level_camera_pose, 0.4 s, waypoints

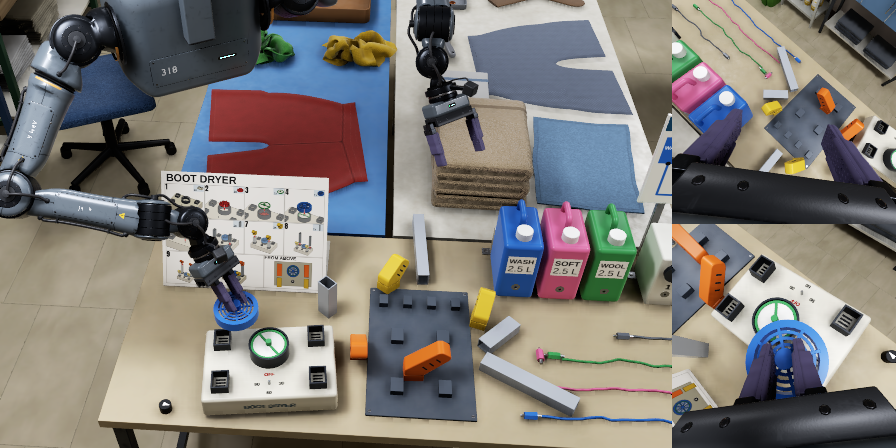R -220 1338 1139, 45 80 -39, -65 0 -76, 22. L 276 1088 1355, 32 79 -53, -86 0 -52, 94. Base. Camera 2383, 0 69 72, 100 0 0
R445835535545580461435500424022 L569772589532579447414500448094 B500500500

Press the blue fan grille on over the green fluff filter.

R461841525547581464439500420000 L569772589532579447414500449094
